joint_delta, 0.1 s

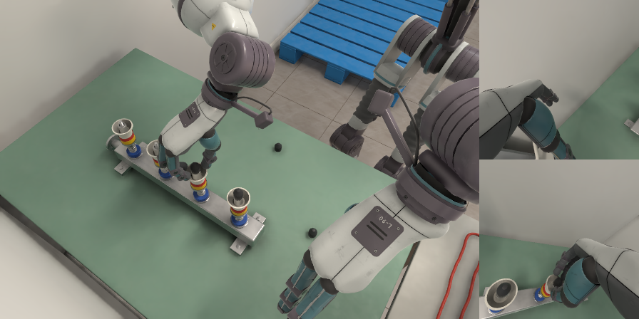R joints 109 36 -109 107 49 -78 101, 729 -93 187, 0 -1 -100, 94 -33 0, 26, tips 21 33 153, 34 80 155, 9 80 155. L joints 66 43 -34 112 43 -95 39, 729 242 323, 0 0 -100, -100 0 0, 119, tips 21 13 152, 30 -130 154, 6 -130 154. Torso joints 523. Base. Camera 900 271 794, -35 -43 -83, -77 64 -2

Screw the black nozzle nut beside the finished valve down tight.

R512555482514496690270497t500503500i501500500m500500500 L500500499499500500500500m500500500 B500500500
